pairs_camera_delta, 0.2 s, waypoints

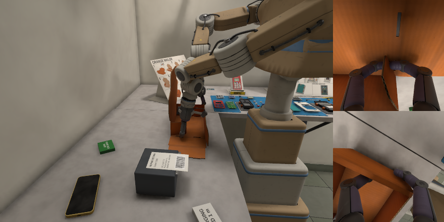R 152 0 998, -2 86 51, 95 -15 28, 33, tips 0 -31 144, 0 19 143. L 64 108 826, -15 89 42, -11 41 -91, 0, tips 0 8 127, 0 -6 128. Base. Camera 412, -1 -93 -38

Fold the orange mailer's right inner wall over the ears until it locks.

R: position x=-2 y=+1 z=+5 rotation rx=+0.5 ry=-1.9 rz=-0.7 grip=+32 thumb thumb_x=+0 thumb_y=-10 thumb_z=-4 index index_x=+0 index_y=+21 index_z=-3 | L: position x=+0 y=+7 z=-2 rotation rx=-0.3 ry=+0.0 rz=+0.0 grip=+1 thumb thumb_x=+0 thumb_y=-7 thumb_z=-2 index index_x=+0 index_y=+13 index_z=-6 | base forward=+0 left=-1 turn_left=+0.0
